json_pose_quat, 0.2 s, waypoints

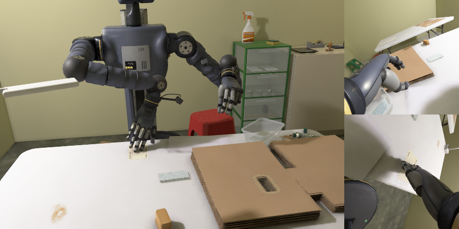R 348 15 22, -39 -27 -88, 90 -29 -32, 29, tips 55 104 75, 25 142 99, 5 153 102, -17 145 98, -39 121 88. L 460 313 155, 33 -29 -90, -94 -9 -31, 45, tips 15 -17 124, 24 -74 125, 6 -78 125, -10 -40 66, -21 -39 60. Camera 1480 40 550, -93 8 -36, 10 99 -3
{"right": {"position": [0.348, 0.015, 0.022], "rotation": [0.014, -0.762, -0.598, 0.248], "gripper": 0.029, "thumb": [0.055, 0.104, 0.075], "index": [0.025, 0.142, 0.099], "middle": [0.005, 0.153, 0.102], "ring": [-0.017, 0.145, 0.098], "little": [-0.039, 0.121, 0.088]}, "left": {"position": [0.460, 0.313, 0.155], "rotation": [0.008, -0.705, 0.673, -0.225], "gripper": 0.045, "thumb": [0.015, -0.017, 0.124], "index": [0.024, -0.074, 0.125], "middle": [0.006, -0.078, 0.125], "ring": [-0.010, -0.040, 0.066], "little": [-0.021, -0.039, 0.060]}}

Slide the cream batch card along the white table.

{"right": {"position": [0.304, 0.013, 0.017], "rotation": [0.013, -0.761, -0.600, 0.244], "gripper": 0.028, "index": [0.028, 0.144, 0.096], "little": [-0.040, 0.123, 0.085]}, "left": {"position": [0.425, 0.242, 0.116], "rotation": [0.026, -0.632, 0.695, -0.342], "gripper": 0.023, "thumb": [0.015, -0.028, 0.124], "index": [0.024, -0.065, 0.125], "middle": [0.006, -0.067, 0.125], "little": [-0.021, -0.038, 0.060]}}
